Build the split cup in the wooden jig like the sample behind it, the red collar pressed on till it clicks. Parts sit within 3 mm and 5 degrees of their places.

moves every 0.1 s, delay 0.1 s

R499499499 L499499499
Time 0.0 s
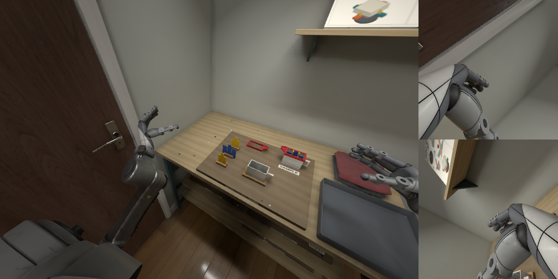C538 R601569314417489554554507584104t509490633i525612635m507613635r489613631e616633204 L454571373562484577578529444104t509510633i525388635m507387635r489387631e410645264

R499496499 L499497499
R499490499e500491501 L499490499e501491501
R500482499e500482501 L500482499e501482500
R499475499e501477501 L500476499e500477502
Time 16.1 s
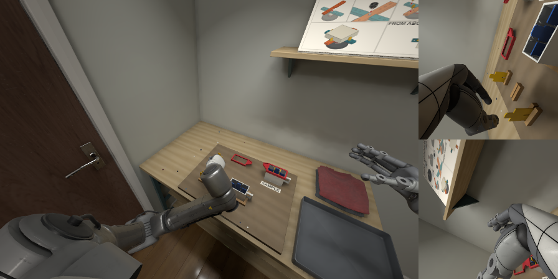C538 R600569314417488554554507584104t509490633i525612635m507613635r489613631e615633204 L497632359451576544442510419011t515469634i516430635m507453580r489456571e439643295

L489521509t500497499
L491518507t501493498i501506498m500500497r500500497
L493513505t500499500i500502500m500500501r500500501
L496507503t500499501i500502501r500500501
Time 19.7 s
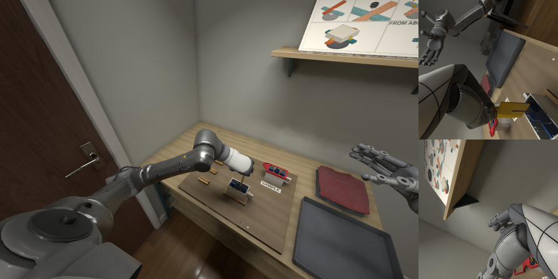C538 R601568314417488554554507584104t509490633i525612635m507613635r489613631e616633204 L536619344540582541419510557000t517458634i518444636m507452569r489454561e420615325

L499511499499499497500
L499511499
L499510500500500499500
L501508502500500499500e502506494
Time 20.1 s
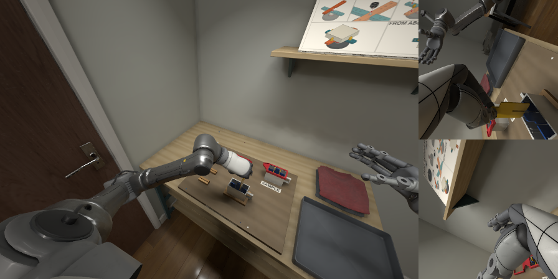C538 R601568314417488554554507584104t509490633i525612635m507613635r489613631e616633204 L536624344541581541419513557000t517458634i518444636m507452569r489454561e419618322

L501507503
L500506500502500499500
L498505497504500498500
L496507494505500496500
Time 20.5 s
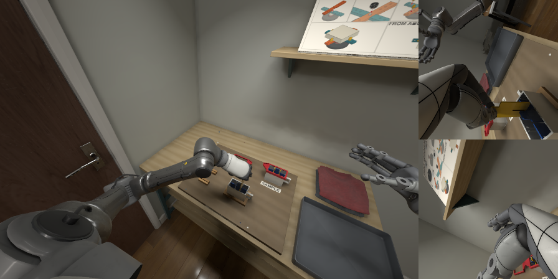C538 R600569314417488554554507584104t509490633i525612635m507613635r489613631e615633203 L537627345543580542419513557000t517458634i518444636m507452569r489454561e419621319

L495508494505500496500
L496505496504500497500
Lt500493498r500499500
hold
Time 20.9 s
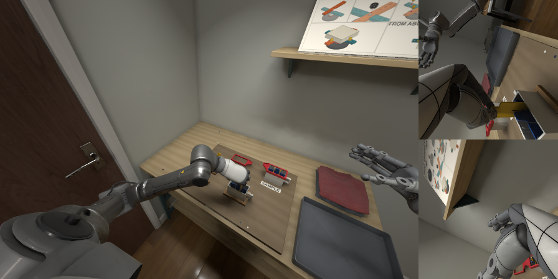C538 R601569314417488554554507584104t509490633i525612635m507613635r489613631e615633204 L536630344546575547419513558000t517458634i518444636m507452569r489454561e416624314

L500499499
L500501499
L499509498
L499517498
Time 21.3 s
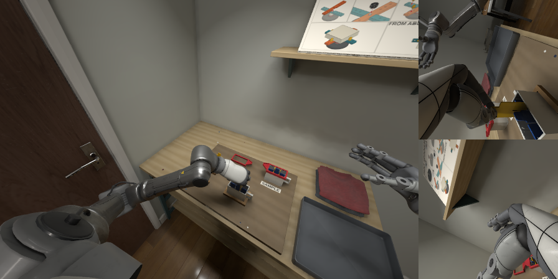C538 R601569314417488554554507584104t509490633i525612635m507613635r489613631e615633204 L536631344546575547419513558000t517458634i518444635m507452569r489454561e416625314

L499519498500499501500
L500517499t500495499i501505498
L500509499500500500500t500498499i500502499
Lt500500499i500499500
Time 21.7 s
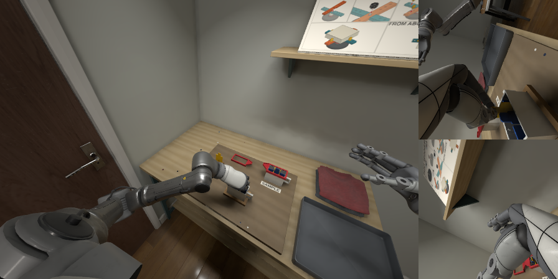C538 R601569314417488554554507584104t509490633i525612635m507613635r489613631e615633204 L536638343545576547419513557000t517459634i518444635m507452569r489454561e415627310

L498498500t500501500
Li500499500
L499498499t500501500i500499500
L500498499t500503500i500497500
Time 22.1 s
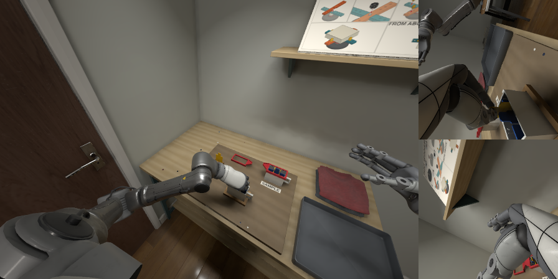C538 R601569314417488554554507584104t509490633i525612635m507613635r489613631e615633204 L536638343545576547419513557000t517460634i518442635m507452569r489454561e415627310

Lt499505500i499493500m500500502r500501503
Li499493500r500501505
Lm500501507r500501506
Lm500500505r500501505
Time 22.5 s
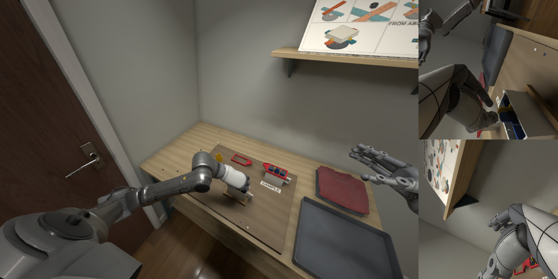C538 R601569314417488554554507584104t509490633i525612635m507613635r489613631e615633204 L536638343545576547419513557005t516465634i517436635m507452571r489455565e415627310

L498497501500499500500t500501500i500498500m499499504r500502504
L496487508500494500500t499504500i499495500m499500502r500501503
L494477517501488500500m500500502
L492481526502479501500m500500502r500500501e518514492
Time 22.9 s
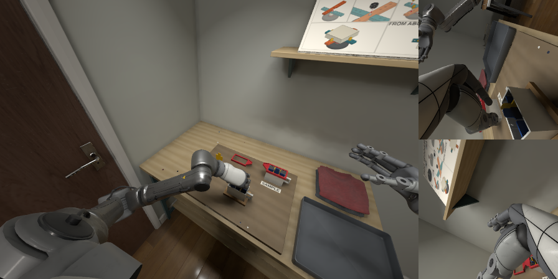C538 R601569314417488554554507584104t509490633i525612635m507613635r489613631e615633204 L535634346542576550416513552009t516467634i517432635m507452577r489456571e416627311

L491491532502470501500m500500502e529525481
L491498532502466501500e536528477
L493499530503465501500m500501501e542524478
L493500528503465502500m500501501e546520480
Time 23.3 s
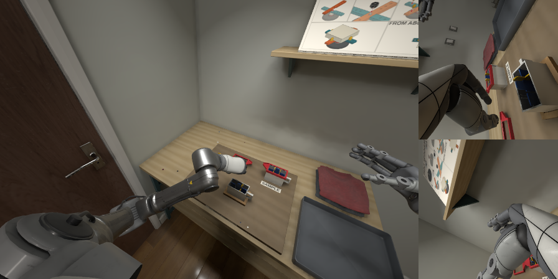C538 R601568314417488554554507584104t509490633i525612635m507613635r489613631e616633204 L530631360516575564401511512012t515469634i516430635m507452579r489456571e426635305

L493501528503465502500
L494501529504465502500m500500501
L494501529503466502500e542499503
L493501531503465502500e534490517
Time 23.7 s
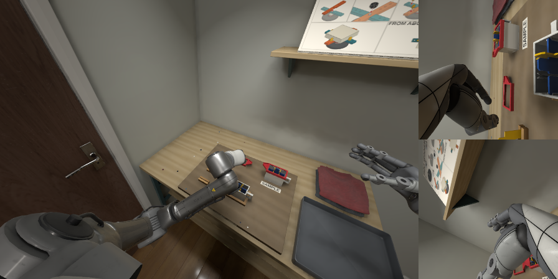C538 R600569314417488554554507584104t509490633i525612635m507613635r489613631e615633204 L525631373481573565408509463011t515469634i516430635m507453580r489456571e445641299

L492501534503466502500e527482527
L491500537503469502500e524478531
L490500535503475502500e518477531
L493499522502485501500e510484520
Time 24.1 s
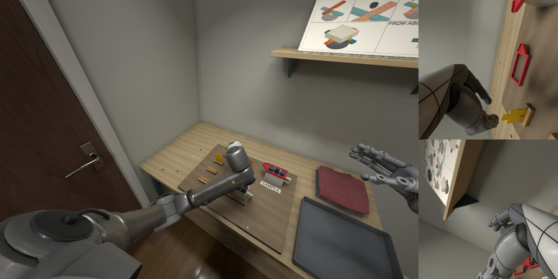C538 R600569314417488554554507584104t509490633i525612635m507613635r489613631e615633204 L521632388451571551435508425012t515469634i516430635m507453580r489456571e457635309

L496498508
hold
hold
L496508504t500499500i500502500
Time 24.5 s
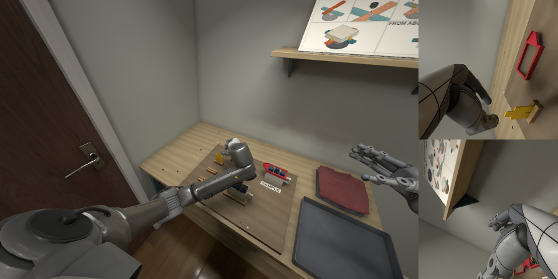C538 R600569314417488554554507584104t509490633i525612635m507613635r489613631e615633203 L519632391446570547442509419012t515469634i516430635m507453580r489456571e459631314

L492517508t501496500i501505500
L488520510t500496499i500504499m500500499
L488519509t500500501i500501500m499500500
L490516507t500498500i500503500m499500500
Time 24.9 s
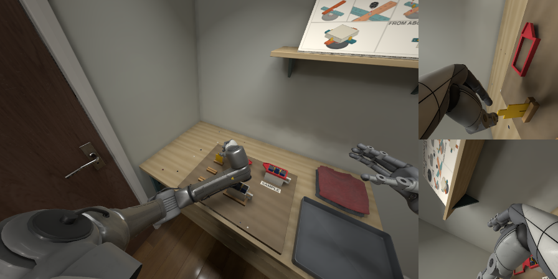C538 R600569314417488554554507584104t509490633i525612635m507613635r489613631e615633203 L516639395446569547441509419006t516465634i517434635m507453580r489456571e456632313

L493512505501501500500t500497501
L495506503t501495500i501505500
L497502500500500500500t501495500i501504500m501500500
Lt501495500i500504500
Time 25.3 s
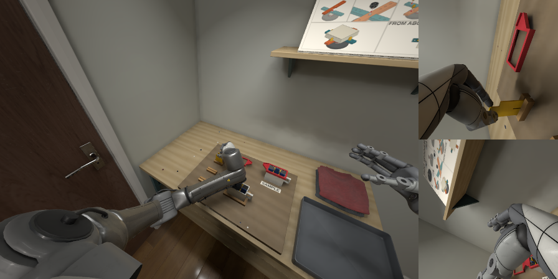C538 R600569314417488554554507584104t509490633i525612635m507613635r489613631e615633203 L513643397446569548441509420001t516462635i518438635m506453580r489456571e453633312

Lt501495500i500504500
Lt501495500i500505500
hold
Lt500496498i501504498m500500499r500500499
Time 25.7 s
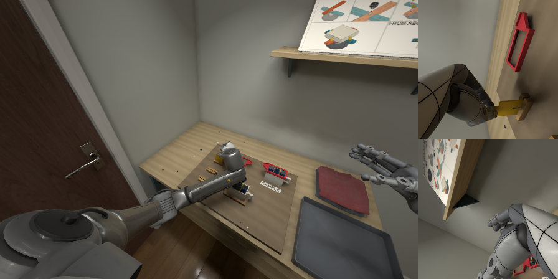C538 R600569314417488554554507584104t509490633i525612635m507613635r489613631e615633203 L513643397446569548441509420000t517457635i517441636m507453580r489456571e453633312

Lt501492497i502507497m500500496r500500497
L499497500t500492497i501507497
L499487500t501492498i501508498m500500497r500500497
L499474498500502500500t501492498m500500497r500500497
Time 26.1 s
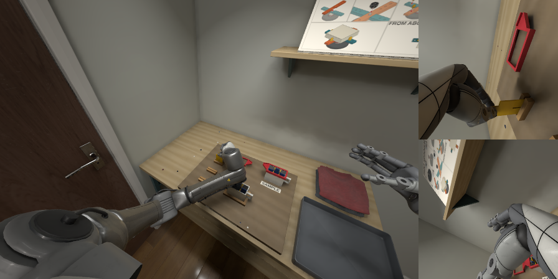C538 R600569314417488554554507584104t509490633i525612635m507613635r489613631e615633203 L513642397446569548441509420000t517456634i518442635m507453576r490456568e453633312

L500463491499512500500t500493497i501508497m500500497r500500497e488493510
L501459482499522500500t500492497m500500497r500500497e475494510
L503465474498528499500t500492497m500500497r500499497e468496506
L504475470498530499500
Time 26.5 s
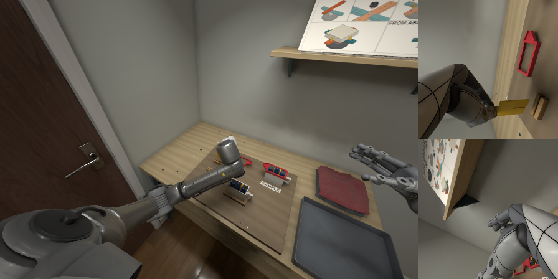C538 R600569314417488554554507584104t509490633i525612635m507613635r489613631e615633203 L515627392458570558425508435000t517457634i518443635m507453573r490456564e448631315

L505483469498530499500t500492498m500500497r500499498
L505488468497531500500
L505492468497531500500t501492498m500499498r499499498
L506495469497531499500
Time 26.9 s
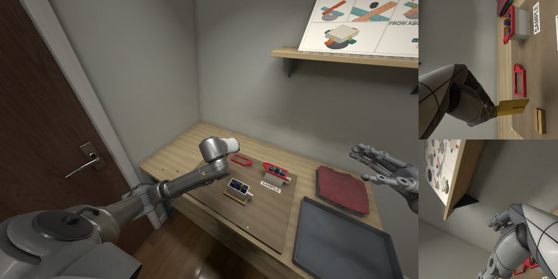C538 R600569314417488554554507584104t509490633i525612635m507613635r489613631e615633204 L519621379487572569404507474000t517457634i518443635m507452569r489455562e433629315

L506497469497531499500
L505498468497531499500
L506498467497531499500
L508499466496530499500
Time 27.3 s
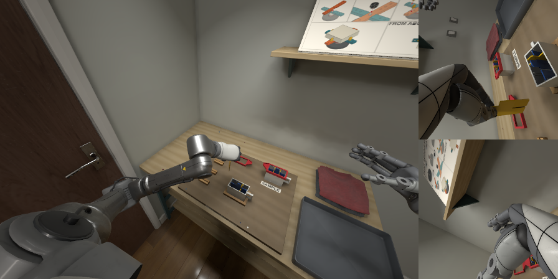C538 R601569314417488554554507584104t509490633i525612635m507613635r489613631e615633204 L524620365518574565402507519000t517456634i518442635m507452569r489454561e418622317

L509499465496528499500
L508500466497524499500
L506499474498517499500
L504499484498509500500
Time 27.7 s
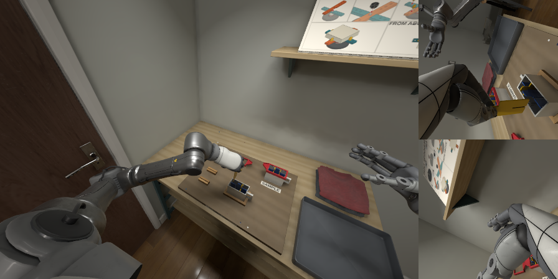C538 R601569314417488554554507584104t509490633i525612635m507613635r489613631e615633204 L529620351541575552416509554000t517456634i518442635m507452569r489454561e409612322

L502499492499504500500
hold
hold
hold
L499505499500499500500e502508495
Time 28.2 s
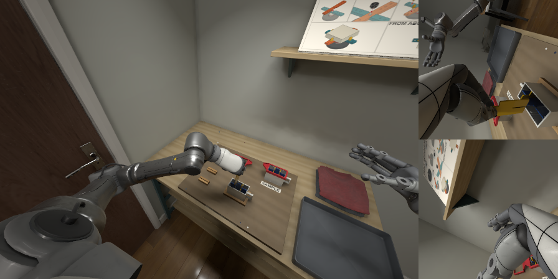C538 R601569314417488554554507584104t509490633i525612635m507613635r489613631e615633204 L530619348544576549419509558000t517456635i518442635m507452569r489454561e408610324

L499511498501498500500
L499512498501498500500
L499510499
L501508502
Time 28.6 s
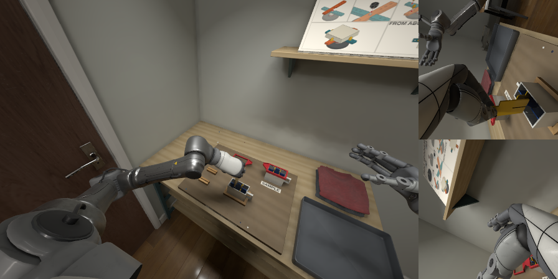C538 R601569314417488554554507584104t509490633i525612635m507613635r489613631e616633204 L530623348542575550418509557000t517456635i518442635m507452569r489454561e409614321

L502507503
L500506500502500499500
L498505497504500498500
L496507494505500497500
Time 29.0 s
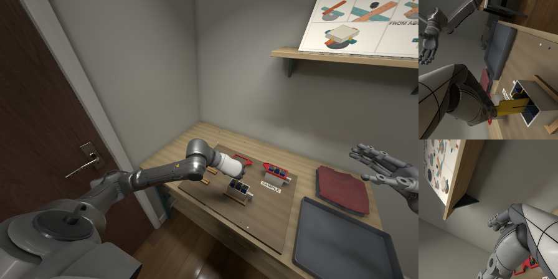C538 R601569314417489554554507584104t509490633i525612635m507613635r489613631e615633203 L530627349543575551418508556000t517456634i518442635m507452569r489454561e409615319

L495508493506500496500
L496506495
hold
hold
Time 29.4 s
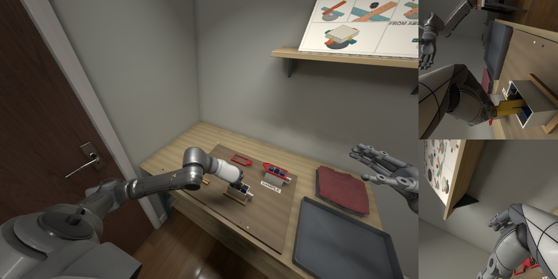C538 R601569314417489554554507584104t509490633i525612635m507613635r489613631e616633204 L529630347546569556418508557000t517456635i518442635m507452569r489454561e406619314

hold
L500509499
L500518499501500499500
L499520499
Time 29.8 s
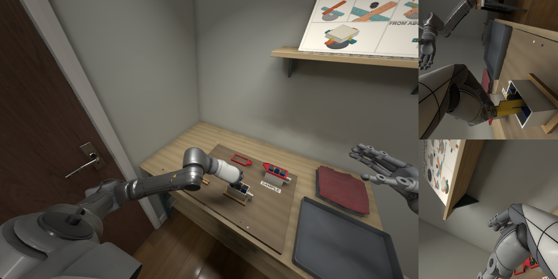C538 R601569314417488554554507584104t509490633i525612635m507613635r489613631e615633204 L529631347546569556418508557000t517456635i518442635m507452569r489454561e406620313

L499517499t500494498i501506498
L500509499t500498499i500502499
Lt500501500i500499500
L499498499
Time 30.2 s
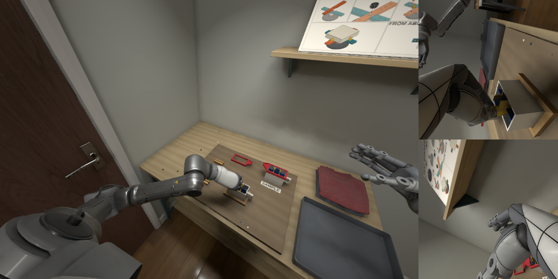C538 R601569314417489554554507584104t509490633i525612635m507613635r489613631e616633204 L530638347546568556418508557000t517457634i518442635m507452569r489454561e406623310

Lt500501500i500499500
L499498499t500501500i500499500
L499498499t500503500i500497500
Lt499506500i499494500m500500502r500501503
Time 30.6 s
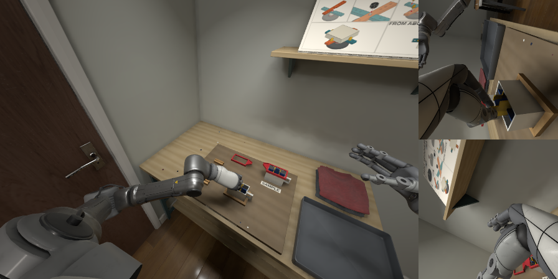C538 R601569314417488554554507584104t509490633i525612635m507613635r489613631e616633204 L529638347546568556418508557000t517458635i518440635m507452569r489454561e406623310

Lm500499504r500501506
Lm500501507r501502507
Lm499500505r501501506
L500497501500499500500m500502505r500501504
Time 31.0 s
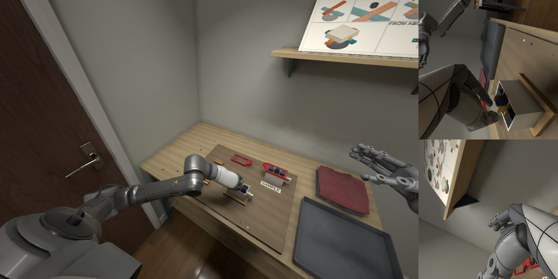C538 R601569314417488554554507584104t509490633i525612635m507613635r489613631e616633204 L529638347546568556418508557005t516464635i517435635m507452573r489456566e406623310

L502487508497495500500t499504500i499496500m500501504r500500503
L505479516494490500500t499507500i500493500m500501504
L509483526490483499500t499510500i500490500
L512491535486476498500t499511500i500489500e540519500
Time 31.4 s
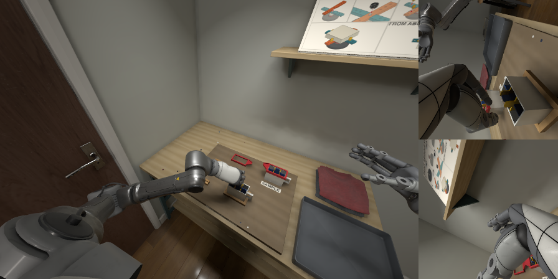C538 R601569314417489554554507584104t509490633i525612635m507613635r489613631e616633204 L530633351542571557414510550010t515468635i516431635m507453579r489457571e409623312

L511496535484472498500t498511500i499489500
L510497532483471499500t498511500i499489500
L509498531484471499500t498511499i500489500
L509499530484471499500t498511499i500490500
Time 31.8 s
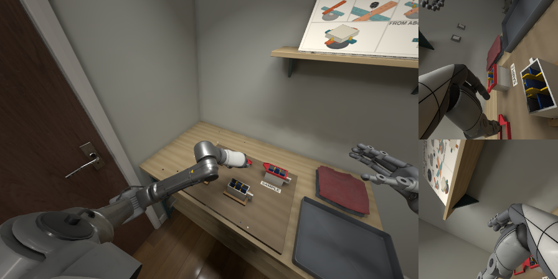C538 R601569314417488554554507584104t509490633i525612635m507613635r489613631e615633204 L534631365523583551403520511031t513482635i516417636m507453580r489456571e427630312

L509501529484471498500t498510500i500491500
L509503530484471498500t499506500
L508505530484472499500
L508507531484472499500
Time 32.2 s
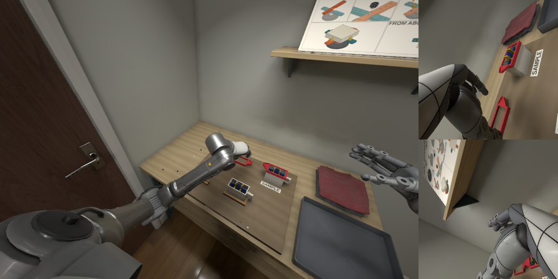C538 R600569314417488554554507584104t509490633i525612635m507613635r489613631e615633204 L537633378507594534409520465049t511494634i516405636m507453580r489456571e446632313

L508510532484471499500
L508514533484472499500e533482516
L508516533487475499500e522477521
L506516530490480499500e514476521
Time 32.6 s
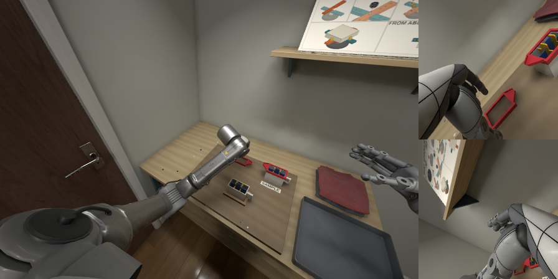C538 R600569314417488554554507584104t509490633i525612635m507613635r489613631e615633203 L541638391500599510432507427050t511494634i516404636m507453580r489456571e462627318

L503510518494489499500e508485513
L499503506499496500500e503494505
L498499500501499500500
hold
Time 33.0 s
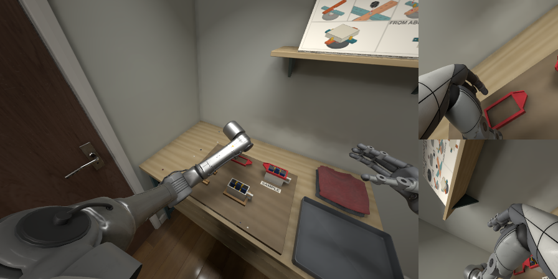C538 R600569313417488554554507584104t509490633i525612635m507613635r489613631e615633203 L543643399500600499447499415050t511494634i516404636m507453580r489456571e466621323

hold
hold
L499500500
L498500500
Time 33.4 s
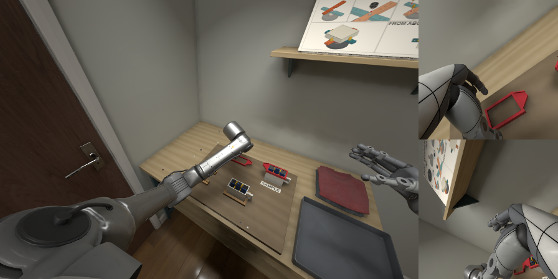C538 R600569313417488554554507584104t509490633i525612635m507613635r489613631e615633203 L543642399500600500447500415050t511494634i516404636m507453580r489456571e466621324

L498499500
hold
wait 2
Li501499500
Lt499504501i503495501m499499512
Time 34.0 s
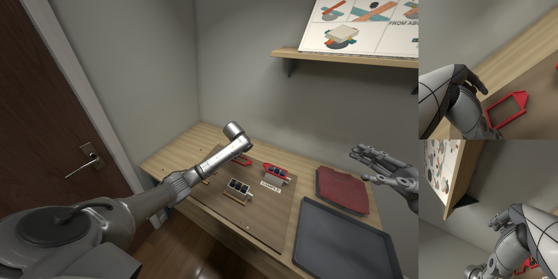C538 R600569313417488554554507584104t509490633i525612635m507613635r489613631e615633203 L542643399500600500447500415050t511494634i516404636m507453580r489456571e466621324

Lt498509500i506489500m498490533
Lt498513499i507488499m499460549
Lt498511498i506490498m501444539
Li504494499m502451518
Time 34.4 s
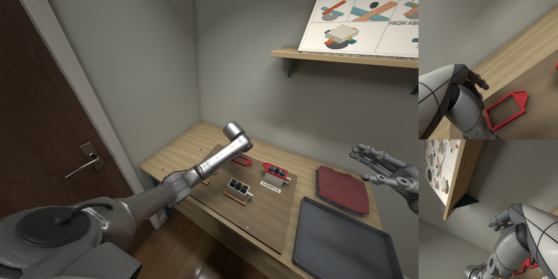C538 R600569313417488554554507584104t509490633i525612635m507613635r489613631e615633203 L542643399500600500447500415080t509506634i523391635m505428627r489456571e466621324

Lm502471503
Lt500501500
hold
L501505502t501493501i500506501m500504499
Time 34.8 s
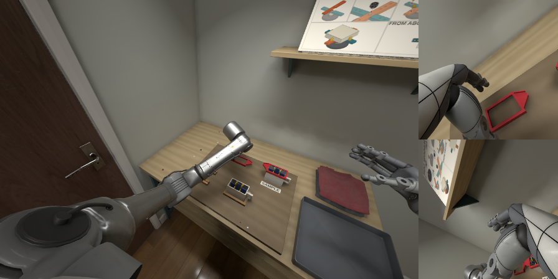C538 R600569313417488554554507584104t509490633i525612635m507613635r489613631e615633203 L542643399500600500447500415104t509511633i526387635m507388636r489456571e466621324

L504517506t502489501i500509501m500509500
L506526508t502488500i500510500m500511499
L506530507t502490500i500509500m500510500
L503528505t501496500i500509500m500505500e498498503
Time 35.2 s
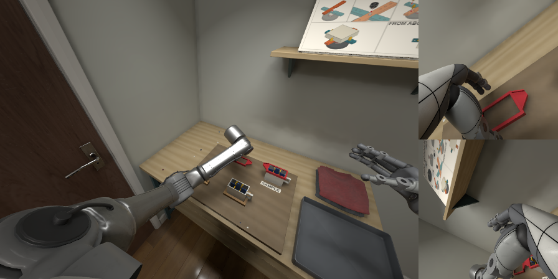C538 R600569314417488554554507584104t509490633i525612635m507613635r489613631e615633203 L545651402499600500447500415083t511498634i526398636m507398635r489456571e468621323

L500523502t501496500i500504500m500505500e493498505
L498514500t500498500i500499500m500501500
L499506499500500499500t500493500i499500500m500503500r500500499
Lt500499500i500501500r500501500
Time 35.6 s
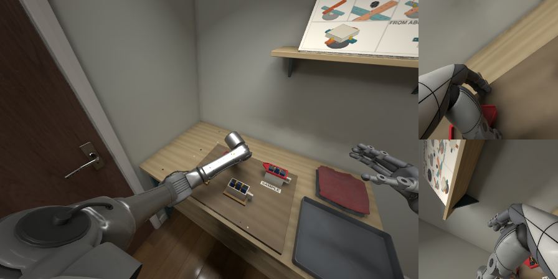C538 R600568313417489554554507584104t509490633i525612635m507613635r489613631e615633203 L545659403500600500447500415074t511493634i526403636m507403635r489456571e466620324

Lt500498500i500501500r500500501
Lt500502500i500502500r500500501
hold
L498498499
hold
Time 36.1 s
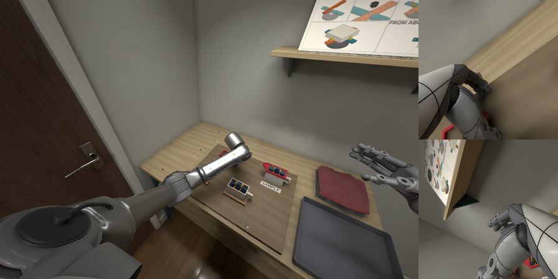C538 R600569313417488554554507584104t509490633i525612635m507613635r489613631e615633203 L545660403500600500447500415070t512492634i525406636m507405635r489457572e466621324

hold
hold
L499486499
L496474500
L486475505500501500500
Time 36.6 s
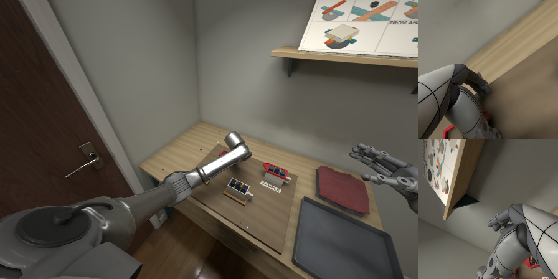C538 R600569313417488554554507584104t509490633i525612635m507613635r489613631e615633203 L545657403500600500447500415071t512492634i525406636m507405635r489457572e466620324

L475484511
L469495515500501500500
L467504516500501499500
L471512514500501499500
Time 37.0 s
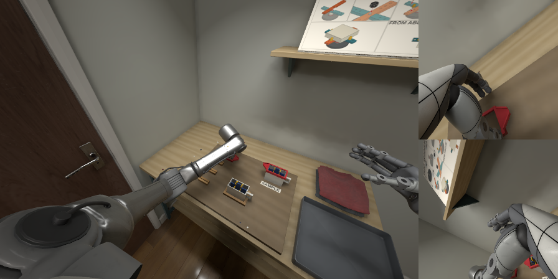C538 R600568314417488554554507584104t509490633i525612635m507613635r489613631e615633203 L537650407500600500446500416071t512492634i525406636m507405635r489457572e460619327

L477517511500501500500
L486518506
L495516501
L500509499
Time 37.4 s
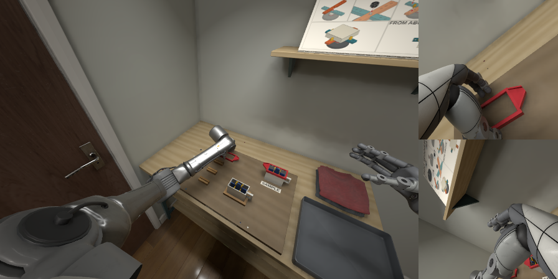C538 R600568313417488554554507584104t509490633i525612635m507613635r489613631e615633203 L527657412500600500445500417071t512492634i525406636m507405635r489457572e454620326

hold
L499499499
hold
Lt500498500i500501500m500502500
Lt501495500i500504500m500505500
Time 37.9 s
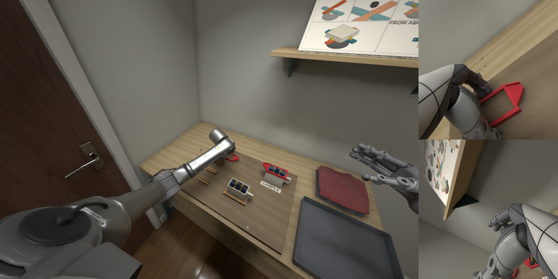C538 R600568313417488554554507584104t509490633i525612635m507613635r489613631e615633203 L527660412500600500445500417071t512492634i525406636m507405635r489457572e454620326

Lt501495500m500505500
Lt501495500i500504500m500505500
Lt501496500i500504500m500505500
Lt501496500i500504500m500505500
